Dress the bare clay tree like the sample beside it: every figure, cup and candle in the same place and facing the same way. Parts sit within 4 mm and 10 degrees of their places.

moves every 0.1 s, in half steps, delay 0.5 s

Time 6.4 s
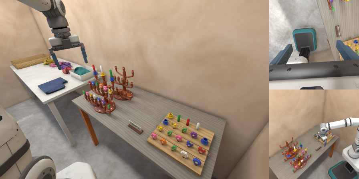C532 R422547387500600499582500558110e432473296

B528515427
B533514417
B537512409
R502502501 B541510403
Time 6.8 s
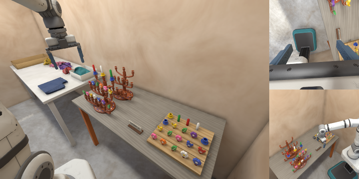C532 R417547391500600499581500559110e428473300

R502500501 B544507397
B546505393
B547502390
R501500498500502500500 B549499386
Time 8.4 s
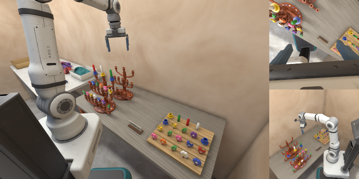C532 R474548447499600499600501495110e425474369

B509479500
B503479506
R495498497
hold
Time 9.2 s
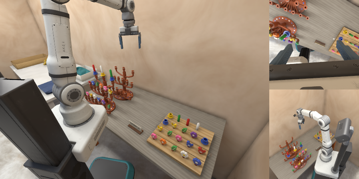C532 R490547457499600499598501481110e430474386

hold
hold
B500500500 E499500
E484500
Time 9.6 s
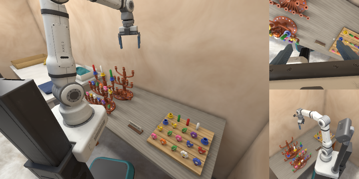C532 R490547457499600500598501481110e430473386

E456500
E422500
E394500
E381500
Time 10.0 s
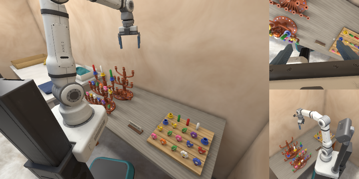C532 R490547457499600500598501481110e430473386

E385500
E406500
E440500
hold
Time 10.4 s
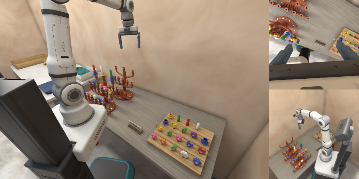C532 R490547457499600500598501481110e430473386

hold
hold
hold
hold
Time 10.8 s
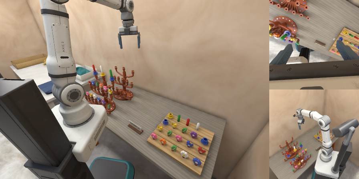C532 R490547457499600500598501481110e430473386

hold
R505508489500500500460
R513518475501498498460
R524532456501494498460
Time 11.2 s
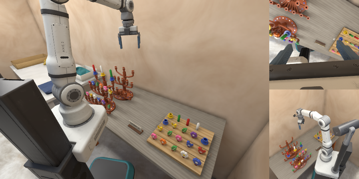C532 R490547457499600500598501481110e430473386

R532544439500488500460
R538552429500482500460
R540556426498480499460
R540556423498478499460
R541556422498478499467
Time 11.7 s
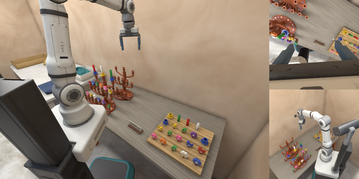C532 R492550453500600500598500483097e430473385

R541556422501478498500
R540558423500478500500
R540558423498478499500
R541558424498478499500
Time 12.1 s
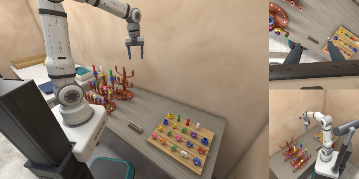C532 R500562437500600500600500496061e431473382

R542556423498478499500
R542556423498476499500
R540556423498476499500
R540556423498478499500
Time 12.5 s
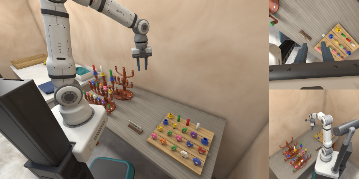C532 R509575420499600501599501513033e435473380

R542556423498478499500
R542556423498478499500
R542556423498478499500
R540556423500478500500
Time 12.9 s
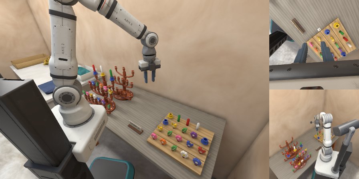C532 R518587403499600500595501530033e443475379

R540556423500478500500
R541558424499478497500
R540558423498478499500
R540558423498478499500
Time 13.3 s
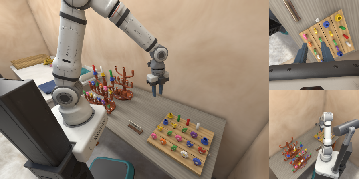C532 R527600386499600500589501546033e455479376

R542558423498478499500
R542554423498478499500
R541552422498480499500
R541552422500482500500
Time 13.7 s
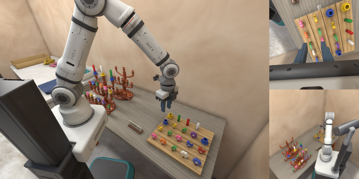C532 R536613369500600501580500560033e469486370

R537554431500488500500
R531552444
R517542466
R508528484
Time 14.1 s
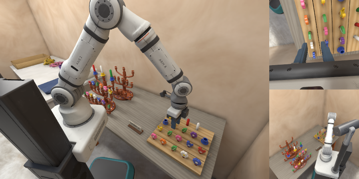C532 R545625352500600500569500573033e481495362

R502514497
hold
hold
hold
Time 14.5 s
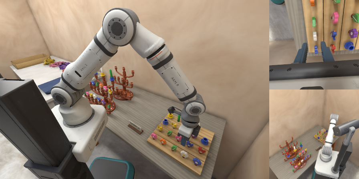C532 R552637338499600500563500577033e491507352

R502520501
R504544500
R508560503
R510568504
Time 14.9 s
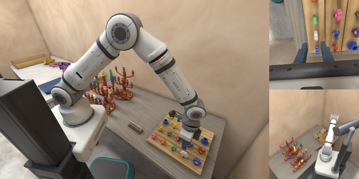C532 R553640337499600500563500577033e493510351

R508572503
R505568503
R502552501
R500532500499502497500
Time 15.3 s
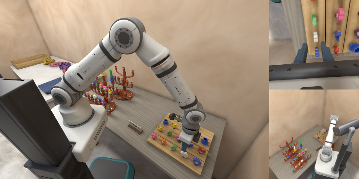C532 R553646337499600500564500577033e495513351

R500516500
R500504500500500500500
hold
R500500500500500500467
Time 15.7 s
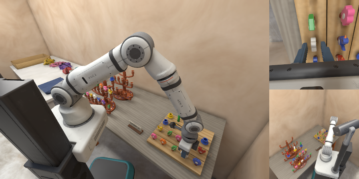C532 R555661338499600500564500577033e502524350

hold
hold
hold
hold
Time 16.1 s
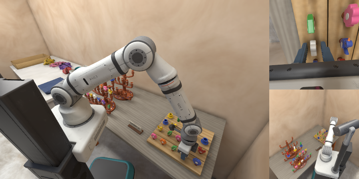C532 R555664338500600500564500577033e504527349

hold
R500496500
R500476500
R498454503
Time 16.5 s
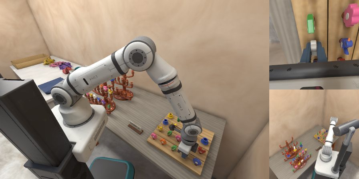C532 R555664338500600500564500577013e504527349

R501436517
R502430537
R494438565
R481452585
R464466593
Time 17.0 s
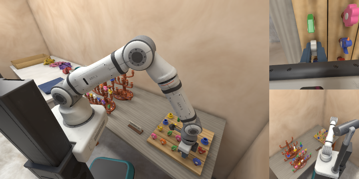C532 R555662338500600500564500577012e503525349

R452476593
R445484590502498501500
R441488588
R437490588
